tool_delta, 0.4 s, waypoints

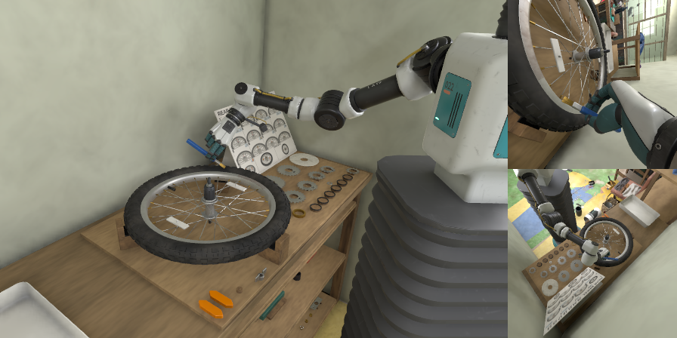R -127 529 1145, -57 82 10, -17 0 -99, 8, tips 15 35 124, 23 58 125, 6 59 125, -10 43 56, -22 42 51. Base. Camera 1477, 2 45 89, 100 -4 0

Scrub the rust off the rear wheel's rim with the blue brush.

R500501499500500500492t505526489i498485494m500489495r500500500l501499501 B496493510
